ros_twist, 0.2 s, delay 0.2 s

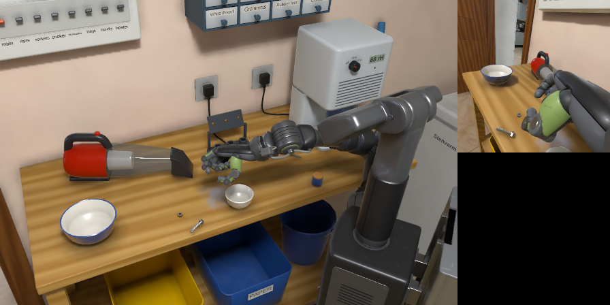R 457 -101 1018, 25 55 -80, 97 -14 21, 14, tips 19 30 98, 21 71 98, 6 50 71, -12 46 64, -26 44 59. Camera 25 653 1722, 37 -72 -58, -89 -46 1

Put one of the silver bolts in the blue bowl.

twist: {linear: {x: 0.020, y: 0.047, z: -0.081}, angular: {x: -0.55, y: 0.22, z: 0.14}}
gripper: {position: 0.014}
thumb: {thumb_x: 0.000, thumb_y: 0.000, thumb_z: 0.000}
index: {index_x: 0.000, index_y: 0.000, index_z: 0.000}
middle: {middle_x: 0.000, middle_y: 0.000, middle_z: 0.000}
ring: {ring_x: 0.000, ring_y: 0.000, ring_z: 0.000}
little: {little_x: 0.000, little_y: 0.000, little_z: 0.000}
